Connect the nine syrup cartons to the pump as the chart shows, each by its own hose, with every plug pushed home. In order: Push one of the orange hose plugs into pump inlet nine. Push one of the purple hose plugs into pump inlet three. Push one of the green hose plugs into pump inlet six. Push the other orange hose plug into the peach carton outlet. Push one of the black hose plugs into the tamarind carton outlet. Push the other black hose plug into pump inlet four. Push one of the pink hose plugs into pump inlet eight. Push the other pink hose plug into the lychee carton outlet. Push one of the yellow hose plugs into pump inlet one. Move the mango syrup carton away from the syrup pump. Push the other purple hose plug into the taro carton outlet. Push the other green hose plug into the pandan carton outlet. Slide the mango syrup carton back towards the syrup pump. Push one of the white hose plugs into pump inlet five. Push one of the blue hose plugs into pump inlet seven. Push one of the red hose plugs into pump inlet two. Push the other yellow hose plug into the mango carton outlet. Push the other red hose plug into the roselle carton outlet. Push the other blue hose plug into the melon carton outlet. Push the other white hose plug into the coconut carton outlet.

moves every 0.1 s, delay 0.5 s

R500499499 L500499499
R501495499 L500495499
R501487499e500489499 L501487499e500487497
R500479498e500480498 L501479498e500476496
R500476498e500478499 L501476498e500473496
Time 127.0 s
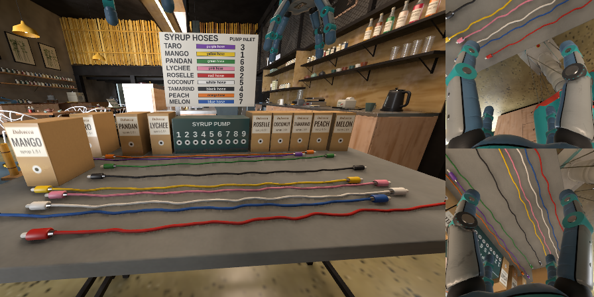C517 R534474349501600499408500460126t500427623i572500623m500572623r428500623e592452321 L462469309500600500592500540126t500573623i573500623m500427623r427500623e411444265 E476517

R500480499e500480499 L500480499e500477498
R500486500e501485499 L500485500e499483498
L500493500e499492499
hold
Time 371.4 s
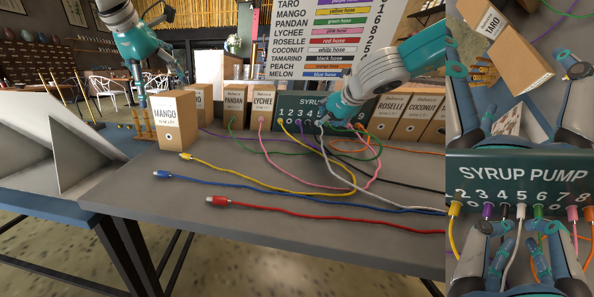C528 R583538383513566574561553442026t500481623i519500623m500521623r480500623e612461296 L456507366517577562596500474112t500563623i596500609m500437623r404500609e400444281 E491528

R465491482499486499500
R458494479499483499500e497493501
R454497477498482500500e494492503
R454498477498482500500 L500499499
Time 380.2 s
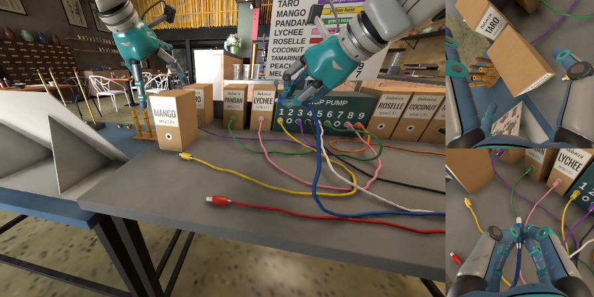C528 R537515347467566567584553490007t500495621i505500621m500515621r482500622e612441289 L456507366517577562596500474112t500563623i596500609m500437623r404500609e400444281 E491528

R544511516503514500500m498474483r530498479e510510493
R543512518502514501500m498474484r530498479e507510496
R541514519502514501500m498474484r530498479e505511499
R540518521502514500500m498474484r530498479e500513505
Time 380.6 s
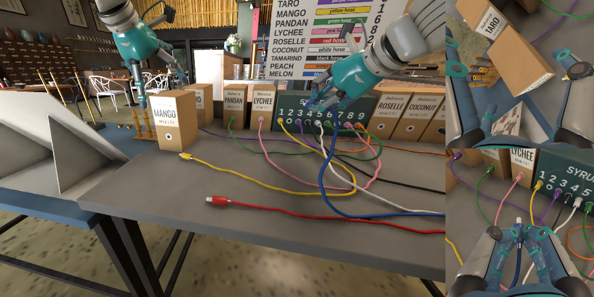C528 R555520353479564574581554476007t500495621i505500621m500515621r482500622e619446285 L456507366517577562596500474112t500563623i596500609m500437623r404500609e400444281 E491528

R540520523503514500500m498474483r530498479e496513509
R538521525503514500500m498474483r530498479e494517512
R536522525502514500500t500521484i472500474m498471479r533498475e493519513
R529520523502511500500t500523481i469500470m498468475r536498471e490519515
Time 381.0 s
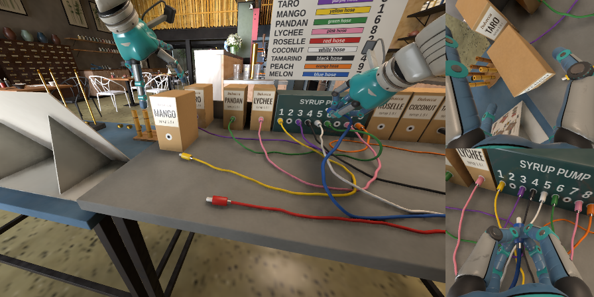C528 R574526361494561579574556462007t500495621i505500621m500515621r482500622e624450282 L456507366517577562596500474112t500563623i596500609m500437623r404500609e400444281 E491528

R521518522501507500500t500525478i467500465m498465471r539498466
R513516521501504500500t500523480i469500469m498467474r536498470
R507514518t500518486i474500478m498474482r530498478
R503508510t500518487i475500479m498475483r529498479
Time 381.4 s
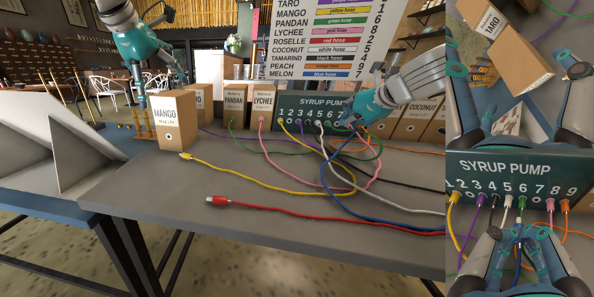C528 R592535372512558580564557449007t500495621i505500621m500515621r482500622e623457285 L456507366517577562596500474112t500563623i596500609m500437623r404500609e400444281 E491528

R501501503500500500500m500473482r529500481
hold
Rm500473481
Rr529500480
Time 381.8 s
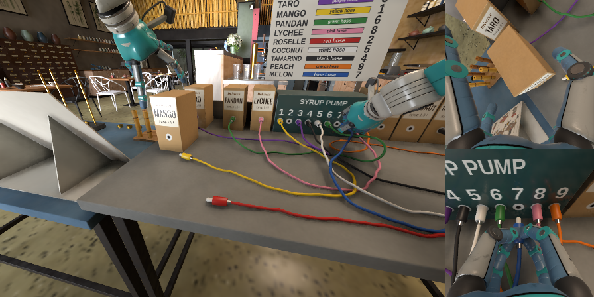C528 R601545383519557580559558444006t500496621i505500620m500515621r483500622e617466292 L456507366517577562596500474112t500563623i596500609m500437623r404500609e400444281 E491528

R500498500
R500498505
R501498509
R501499509
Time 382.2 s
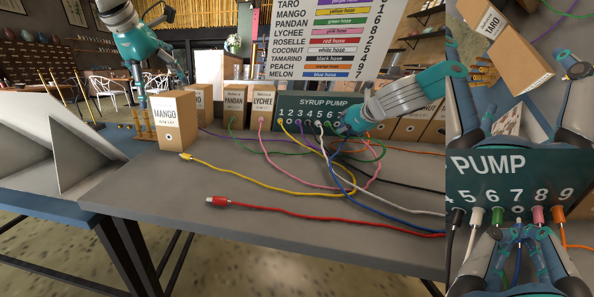C528 R601545384519557580559558444007t500495621i505500620m500515621r482500622e617467293 L456507366517577562596500474112t500563623i596500609m500437623r404500609e400444281 E491528

R501498507
R501498506501500500500
R501498505
R501499503
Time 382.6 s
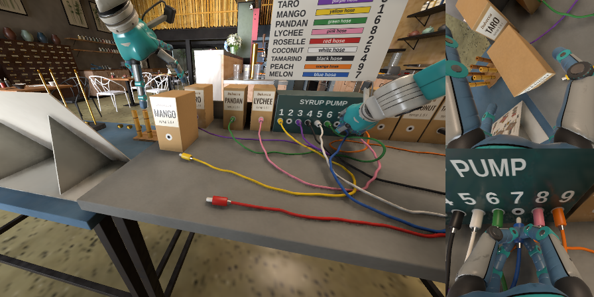C528 R601545386519557580559558444007t500495621i505500620m500515621r482500622e616467294 L456507366517577562597500474112t500563623i596500609m500437623r404500609e400444282 E491528

Rt500520485i473500477m500471479r531500478
Rt500522482i470500472m500468475r534500474
Rt500525479i468500468m500465471r537500470
Rt500526478i467500466m500464469r538500468
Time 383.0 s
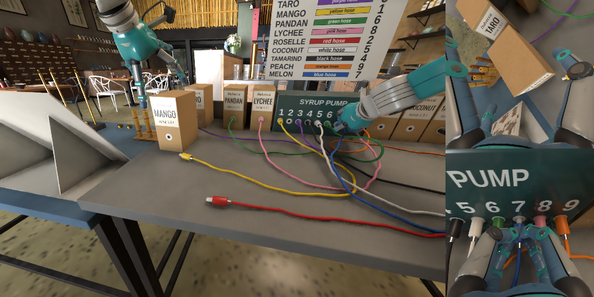C528 R602545389519557580559559444007t500495621i505500620m500515621r482500622e614468295 L456507366517577562596500474112t500563623i596500609m500437623r404500609e400444281 E491528

R501498504t500525478
R502498508
R502498510i466500465
R502498511
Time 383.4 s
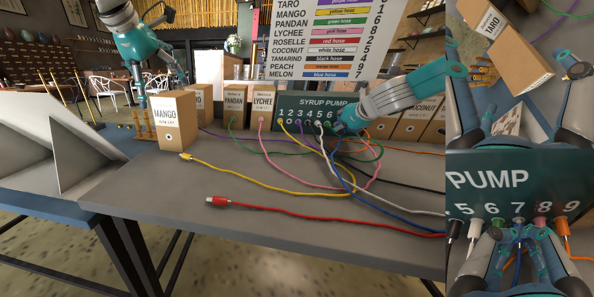C528 R602546389519557580559559444006t500495621i505500620m500515621r483500622e614469295 L456507366517577562596500474112t500563623i596500609m500437623r404500609e400444282 E491528

R502498510
hold
hold
R501498505t500522482i469500470m500466473r536500472
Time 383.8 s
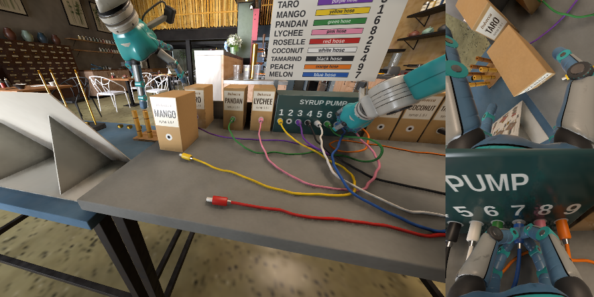C527 R602546391519557580559558444006t500496621i505500620m500515621r483500622e613469297 L456507366517576562596500474112t500563623i596500609m500437623r404500609e400444282 E491528

R501498503t500509492i484500487m500478487r523500486
R500498501t500491501i506500500m500496499r505500499e498498502
R500498500t500485503i514500503m500504502r498500502
Rm500504502
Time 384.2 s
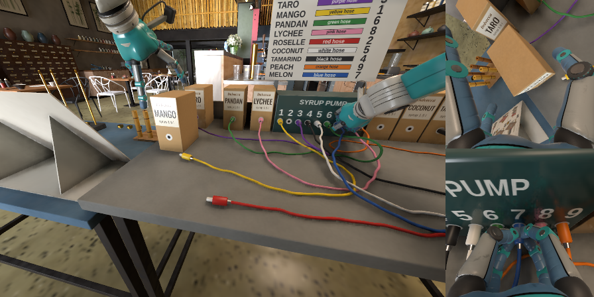C527 R602546392519557580559558444006t500496620i505500620m500515621r483500622e612469297 L456507366517576562596500474112t500563623i596500609m500437623r404500609e400444282 E491528

R500499499m500503501
R499499495m500502501
R498499491i502500500r500500499
R497496486r500500499
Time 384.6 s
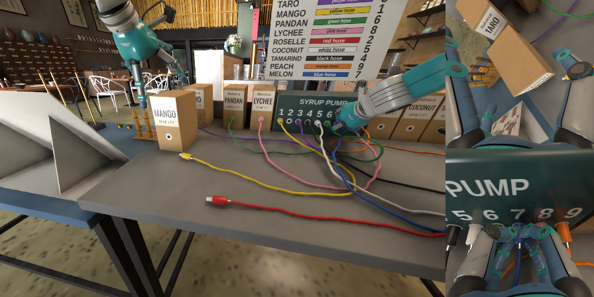C528 R602545392519557580559559444016t500488622i510500621m500517622r481500623e612468297 L456507366517577562596500474112t500563623i596500609m500437623r404500609e400444282 E491528

R497492481
R495485476m500499499
R495481475
R497485484
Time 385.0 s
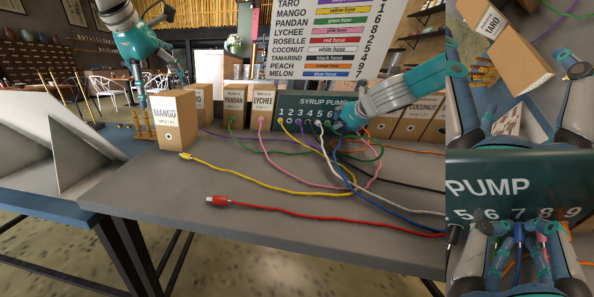C528 R602545391519557580559559444026t500481624i518500623m500520624r481500624e613468296 L456507366517577562596500474112t500563623i596500609m500437623r404500609e400444281 E491528

R499494494
hold
hold
R496487503499496500500t500496499i504500500m500504500r496500500
